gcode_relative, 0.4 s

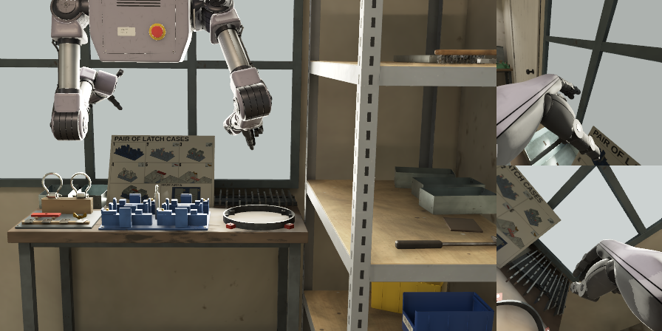R 310 -344 269, 39 -21 -90, 92 6 39, 10, tips 15 34 124, 22 60 125, 5 60 125, -11 40 66, -27 37 60. L 450 199 405, 75 -25 -61, -46 -86 -22, 96, tips 15 12 123, 26 -105 124, 5 -106 125, -16 -106 122, -40 -102 103. Base. Camera -1862 -237 589, 98 -4 -18, -4 -100 1

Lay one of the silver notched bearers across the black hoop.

T1 G91 G1 X41.9 Y-52.9 Z-53.5 A-12.3 B14.2 C5.2 S10.4
